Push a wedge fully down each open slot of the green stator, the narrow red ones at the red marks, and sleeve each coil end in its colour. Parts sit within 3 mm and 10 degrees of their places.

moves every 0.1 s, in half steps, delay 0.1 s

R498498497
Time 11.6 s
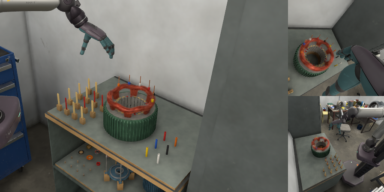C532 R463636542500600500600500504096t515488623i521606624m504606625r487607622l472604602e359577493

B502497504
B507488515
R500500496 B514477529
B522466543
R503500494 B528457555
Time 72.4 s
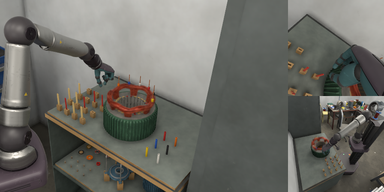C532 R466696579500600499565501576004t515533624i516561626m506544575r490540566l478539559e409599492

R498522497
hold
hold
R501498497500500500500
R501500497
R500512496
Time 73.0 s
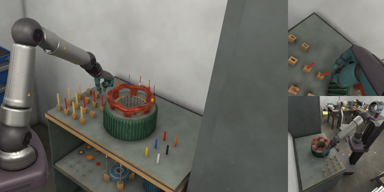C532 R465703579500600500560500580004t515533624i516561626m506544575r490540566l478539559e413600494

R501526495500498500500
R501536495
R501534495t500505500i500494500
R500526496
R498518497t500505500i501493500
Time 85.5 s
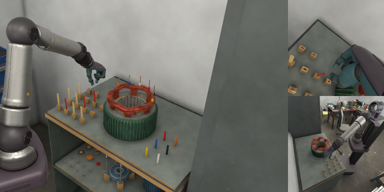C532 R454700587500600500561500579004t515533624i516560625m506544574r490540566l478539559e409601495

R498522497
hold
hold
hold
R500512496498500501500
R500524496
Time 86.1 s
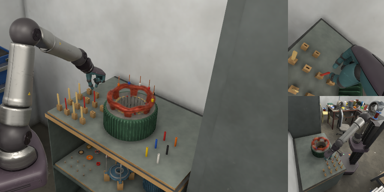C532 R454703587500600500560500580004t515533624i516560625m506544574r490540566l478539559e410601497

R500534496
R500532496t500504501i500497501
R500526496
R500518496t500504500i500496500
R499508498t500506500i501493500
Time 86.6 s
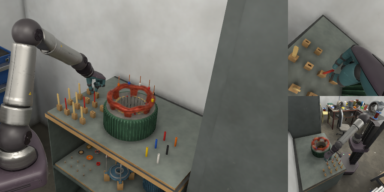C532 R454710587500600499560501580001t515535625i516558626m506544574r490540566l478539559e411603500

Rt500506500
Ri501494499
Rt500503498i501495498
Rt501508496i501492497m500500498r500500499l501500499
Rt501513494i501490496m500500497r500500497l501500497
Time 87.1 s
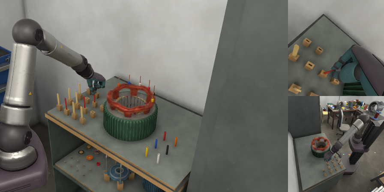C532 R454711587500600500560500580000t515538626i517552626m506544574r490540566l478539559e410603501

Rt501514495m500500497
R500494496m500500497r500500497
R500472496t501513496m500500497r500500497l501500498
R500444496501502502500m500500497l501501498
R500408496502508499500m500500497r500500497l500500498
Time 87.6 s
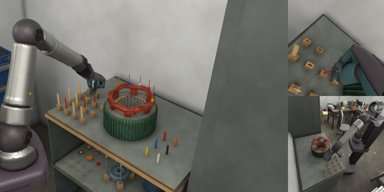C532 R454709587500600499560501580000t515537625i517550625m506544569r490540561l479540556e410602498

R504382495502514499500m500500497r500501497l500500498
R510362494502522499500
R521350488502526499500t503514495i501493497m500500497r500501498l500501498
R535346480499528498500
R547350473501528497500
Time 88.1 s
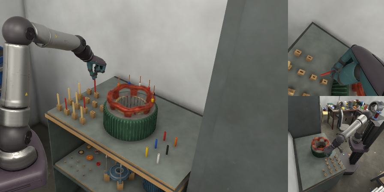C532 R456685586500600501569499573000t514537625i517550625m506544566r490541558l479540553e407598489

R565360465501528497500m500501498r500501498l500501499
R582374455501528497500
R602396446501528497500
R616418438502528499500i501494497r499502499
R630454430502530499500
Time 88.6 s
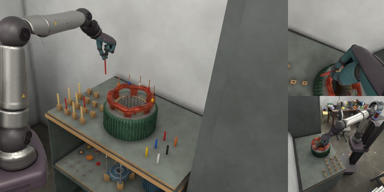C532 R474654577502600501584497554000t515537625i517550625m506545563r490542556l478541551e408596482

R635486427502530499500
R634524428501528497500e526512529
R625554433501528497500
R609586442501528497500
R589608451501528497500
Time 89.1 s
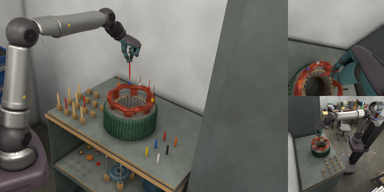C532 R503656562503600501594496535000t515537625i517550625m506545563r490543556l478542551e414598488

R561610462501524497500t504515495
R536596475502520496500
R515570487501514497500
R506548494501510497500
R501526497
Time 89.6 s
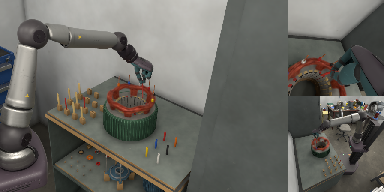C532 R514675556505600501598495520000t515537625i517550625m506545563r490543556l478542551e417601494

hold
hold
hold
R511498498501500509500
R523500500501498518500
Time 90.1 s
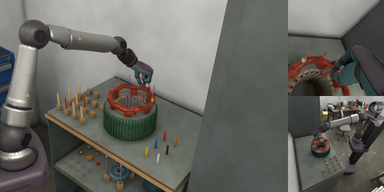C532 R514679556505600501598494518000t515537625i517550625m506545563r490543556l478542551e417602496

R530504499
R525506499501500509500
R511506498
R503504498
hold
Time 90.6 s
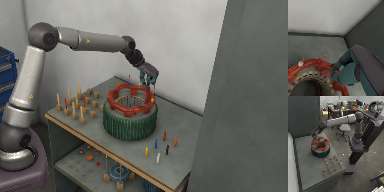C532 R519680557497600501598502518000t515537625i517550625m506545563r490543556l478542551e424605498

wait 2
R500500496
R500502496
R500506496
R499508498
R499510498
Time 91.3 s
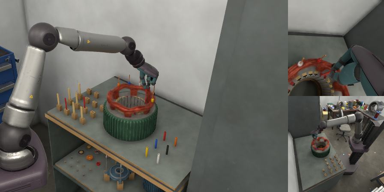C532 R519681557497600501598502518000t515537625i517550625m506545563r490543556l478542551e424605498

R499512498
hold
hold
hold
R498508497
R498510497t503512496i501496498
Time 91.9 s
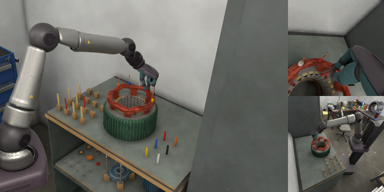C532 R519682557498600502598502518000t515537625i517550625m506545563r490543556l478542551e424605498

R498506497t501504499i500499500
R498500497t500499500i500501500
R498496497t500497500i499503501
R498490497t500495500i499505501
R498474497t500493499i498513500m500499505r500498504l500499502
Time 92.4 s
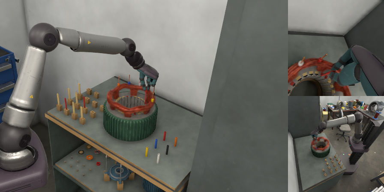C532 R519682557497600501598503518000t515534625i517552626m506545563r490543556l478542551e424605498

R498456497500498500500t500495500i499511500m500499506r500499503l501498505
R492450493500488500500t500501500i499506499m500500506r500498507l500499504
R484456493502480499500t500504500m500500504r500500504
R484472493502482499500i500499500m500501503r500499503l500500502
R492486493500490500500m500500502r500500502
